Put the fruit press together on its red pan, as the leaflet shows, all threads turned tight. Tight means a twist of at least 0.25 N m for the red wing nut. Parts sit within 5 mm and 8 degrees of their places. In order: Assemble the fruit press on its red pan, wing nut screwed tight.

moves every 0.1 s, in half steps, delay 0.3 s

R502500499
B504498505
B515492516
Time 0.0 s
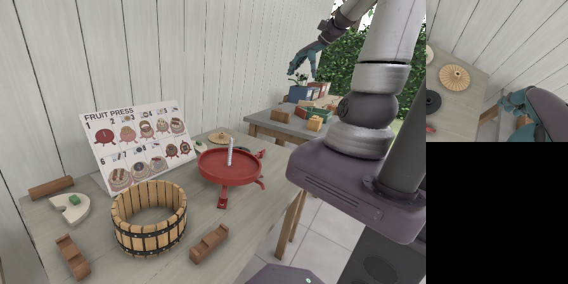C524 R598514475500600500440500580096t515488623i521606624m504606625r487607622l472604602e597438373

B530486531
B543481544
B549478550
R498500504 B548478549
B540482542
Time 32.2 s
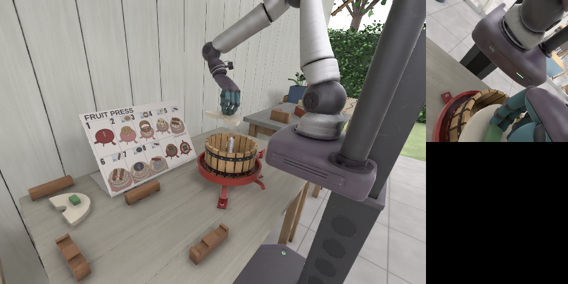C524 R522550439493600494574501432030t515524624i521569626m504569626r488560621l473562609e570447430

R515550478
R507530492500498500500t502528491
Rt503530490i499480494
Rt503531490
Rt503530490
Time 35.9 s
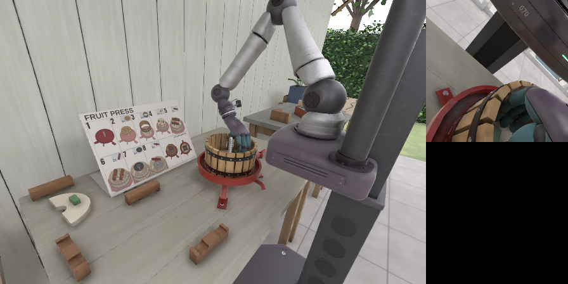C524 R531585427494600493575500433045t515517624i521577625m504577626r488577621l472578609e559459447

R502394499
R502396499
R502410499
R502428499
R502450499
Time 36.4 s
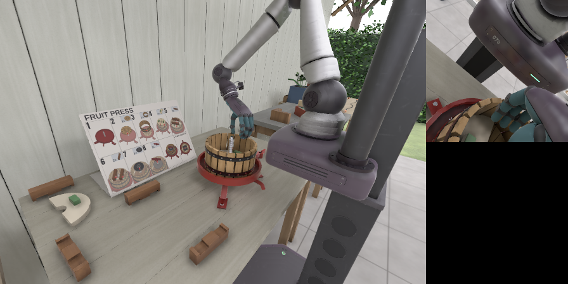C524 R531564428493600493575501433045t515517624i521577625m504577626r488577621l472578609e569448434

R502472499
hold
hold
hold
B499501500
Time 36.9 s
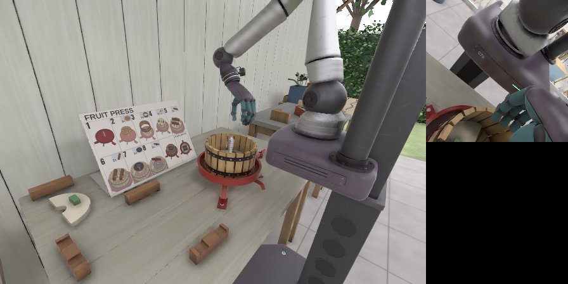C524 R531554427493600493575500433045t515517624i521577625m504577626r488577621l472578609e574445427

B498506500
B495515500
B491527500
B488537500
B485546500
B483553500
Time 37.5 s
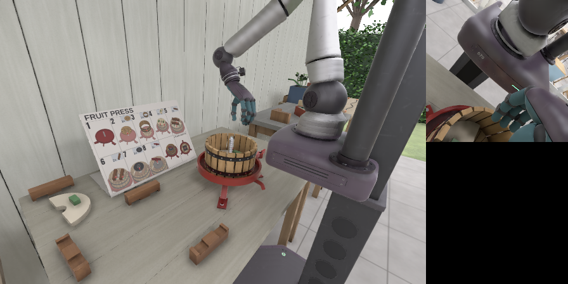C524 R529554424493600493575500433045t515517624i521577625m504577626r488577621l472578609e571445421

B481559500
B479562500
B479563500
B479562500
B480559500
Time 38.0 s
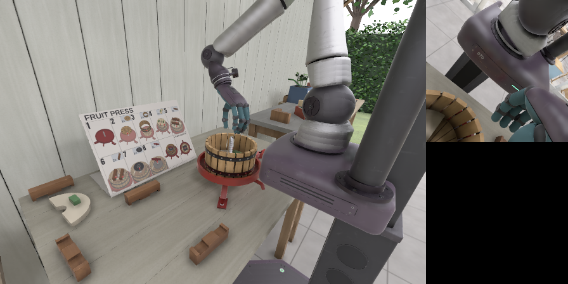C524 R518554397494600493575500433045t515517624i521577625m504577626r488577621l472578609e559445393

B482555500
B484548501
B487540501
B490531500
B494521500
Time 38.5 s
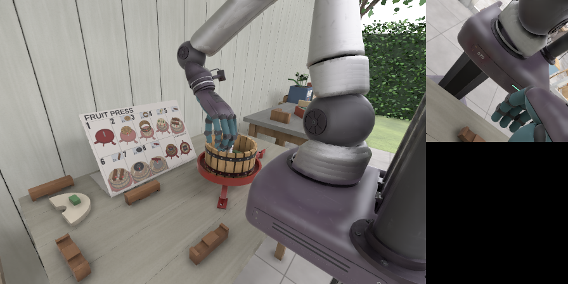C524 R505554366494600493575500433045t515517624i521577625m504577626r488577621l472578609e547445363

B497509500
hold
hold
hold
hold
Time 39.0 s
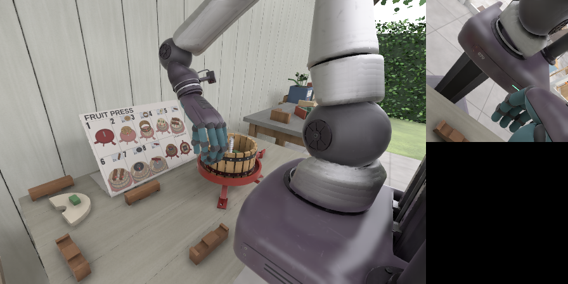C524 R500554354494600493575500434045t515517624i521577625m504577626r488577621l472578609e543445354

hold
hold
hold
R488498502500506500500t500502500i500498500m500498500r500498500l500499500
R471498505500514500500t500505500
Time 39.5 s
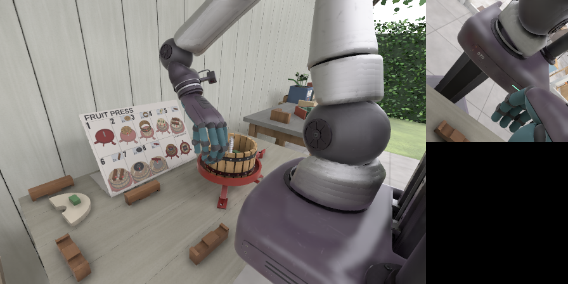C524 R500554355494600493575500434045t515517624i521577625m504577626r488577621l472578609e543445354

R442512511499524503500t500501500i500500501m500499500
R416528516499534503500t501507499i500496500m500498499l500499500
R397544520499542503500t500499500i500499500m500499500
R384552522499548503500
R382556521500550504500
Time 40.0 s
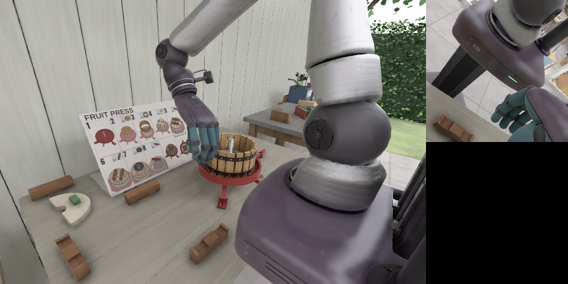C524 R492556356492600494567500426039t515521624i521575626m504575625r488575621l472577609e539447359

R381558519500550504500
R382558521500550504500
R380558522500550504500
R380558522500550504500
R379556520501548506500
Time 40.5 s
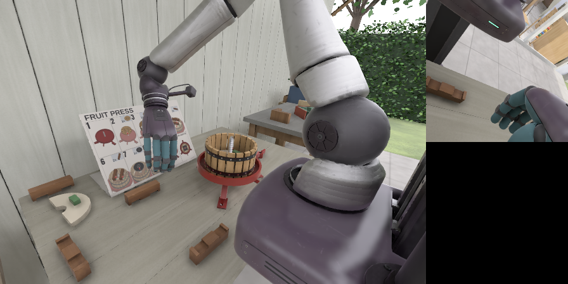C524 R468567360489599496539501408040t515519624i521574626m504574625r488575621l472577609e526459373

R379556520503550505500
R378556523503550505500
R377556521502550504500
R378556523502550504500e433566502
R379556520503550505500e432566496
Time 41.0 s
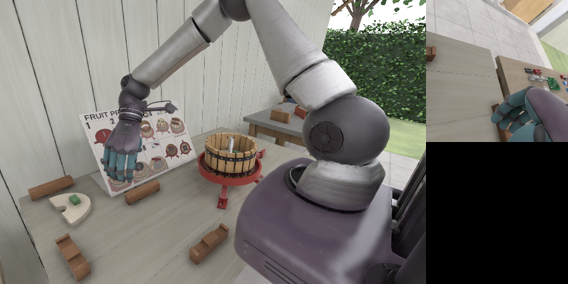C524 R443579365487599501505502400040t515519624i521574626m504574625r488575621l472577609e513472379

R380556522503550505500e434568492
R379556520503548505500e434572488
R380556522503548505500
R382556521503548505500
R391554521503546505500
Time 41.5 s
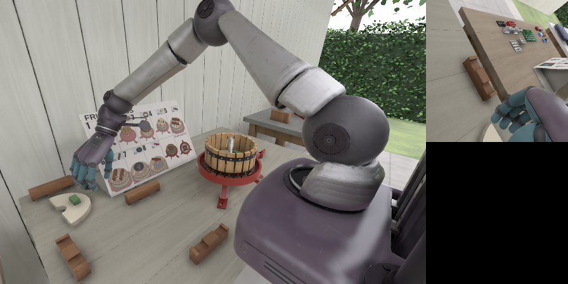C524 R418591370487599507471503404040t515519624i521574626m504574625r488575621l472577609e499486379

R415548515502538504500
R444540510504528503500
R471526505
hold
hold
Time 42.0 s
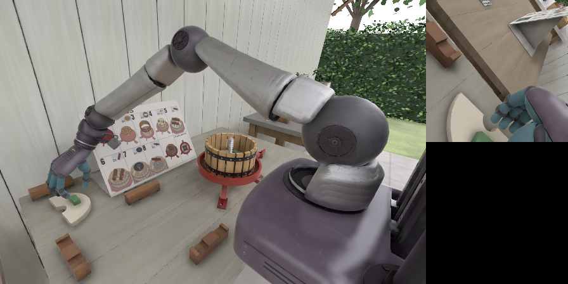C524 R399601373488599511446503416040t515519624i521574626m504574625r488575621l472577609e489498375

R501498502
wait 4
R503496501
hold
hold
hold
R504510503498502501500
R505524502
